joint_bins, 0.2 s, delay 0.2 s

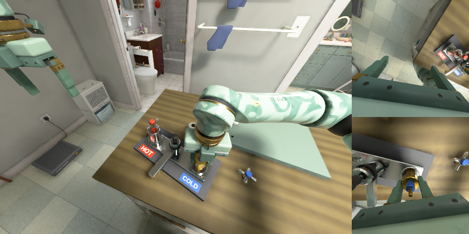R joints 101 25 -87 124 -125 113 65, 363 -57 88, -1 0 -100, -6 -100 0, 39. L joints 150 64 -115 103 164 -134 86, 435 368 273, 0 0 -100, 0 -100 0, 110. Torso joints 262. Base. Camera 180 7 442, 73 6 -69, 8 -100 0

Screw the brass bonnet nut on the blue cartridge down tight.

119 126 137 128 114 143 201 0 128 128 128 128 128 128 128 255 128 128 128 128
